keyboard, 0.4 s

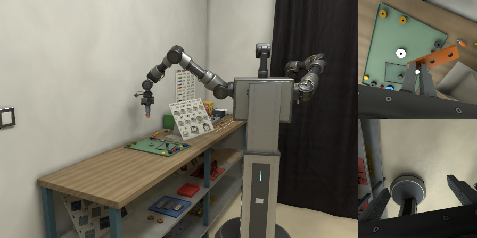R 895 355 2357, 0 100 0, 98 0 -18, 110. L -221 395 2066, -1 100 0, 38 0 93, 9. Base. Camera 612, 0 20 98, 100 0 0

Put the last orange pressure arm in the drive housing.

L> d36 r69 w68 e3 x9
